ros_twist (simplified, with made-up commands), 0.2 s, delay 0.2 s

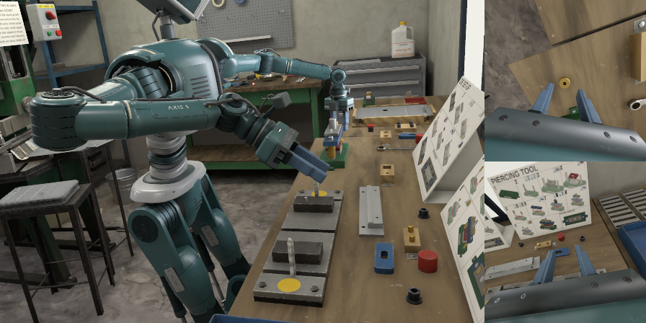R 469 -333 223, 81 1 -59, 1 -100 -1, 38. L 421 609 65, 0 1 -100, 85 -52 0, 44. Base. Camera 579 -1086 502, -32 90 -31, 95 29 -12

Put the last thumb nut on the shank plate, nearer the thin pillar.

right_twist: {linear: {x: 0.000, y: 0.000, z: 0.000}, angular: {x: 0.00, y: 0.00, z: 0.00}}
right_gripper: {position: 0.038}
left_twist: {linear: {x: 0.001, y: -0.003, z: -0.102}, angular: {x: 0.00, y: 0.00, z: 0.00}}
left_gripper: {position: 0.044}
cmd_vel: {linear: {x: 0.000, y: 0.000}, angular: {z: 0.00}}
